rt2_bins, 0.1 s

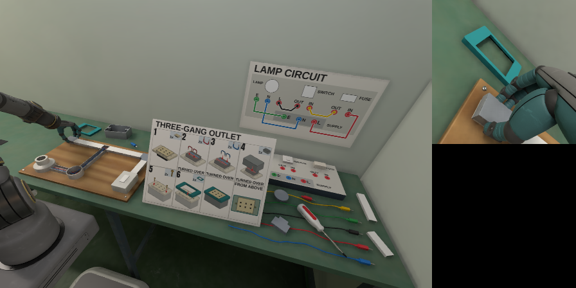R 486 290 34, 0 0 -100, 99 -12 0, 27, tips 12 19 104, 18 57 105, 3 60 105. Base. Camera -103 -515 600, 80 15 -58, 24 -97 8

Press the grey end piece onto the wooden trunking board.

0 128 128 126 128 128 128 218 128 128 128 128 128 128 128 128 128 128 128 128
